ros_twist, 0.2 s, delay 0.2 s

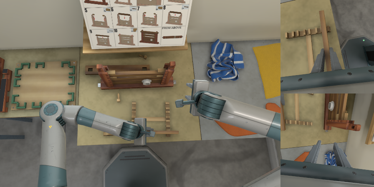R 551 -275 311, 41 -1 -91, 91 -8 41, 44. L 385 -112 56, -2 -42 -91, -100 5 0, 17. Base. Camera 363 -50 1110, 23 -1 -97, -4 -100 0

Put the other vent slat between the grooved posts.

right_twist: {linear: {x: 0.000, y: 0.000, z: 0.000}, angular: {x: 0.00, y: 0.00, z: 0.00}}
right_gripper: {position: 0.044}
left_twist: {linear: {x: 0.156, y: 0.038, z: 0.179}, angular: {x: 0.05, y: 0.00, z: 0.04}}
left_gripper: {position: 0.000}
cmd_vel: {linear: {x: 0.000, y: 0.000}, angular: {z: 0.00}}
